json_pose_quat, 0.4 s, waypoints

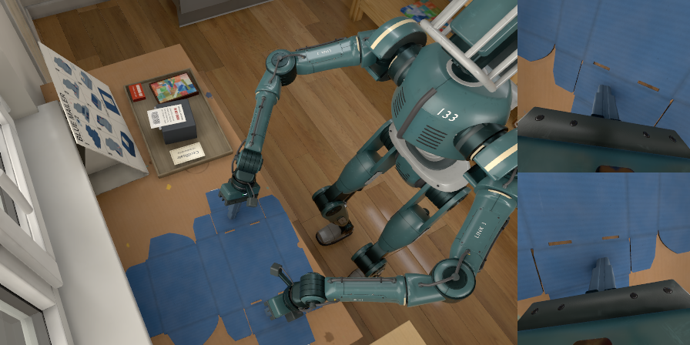R 604 -111 17, 34 19 -92, 94 -1 35, 0. L 642 192 17, 37 -17 -91, -93 0 -37, 0. Base. Camera 865 382 1156, -30 -44 -85, -87 48 6
{"right": {"position": [0.604, -0.111, 0.017], "rotation": [0.059, 0.684, 0.702, 0.191], "gripper": 0.000}, "left": {"position": [0.642, 0.192, 0.017], "rotation": [0.073, -0.682, 0.702, -0.193], "gripper": 0.000}, "base": [0.000, 0.000, 0.000]}

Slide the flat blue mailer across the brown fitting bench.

{"right": {"position": [0.544, -0.135, 0.008], "rotation": [0.057, 0.688, 0.700, 0.183]}, "left": {"position": [0.554, 0.171, 0.007], "rotation": [0.064, -0.684, 0.703, -0.184], "gripper": 0.001}}
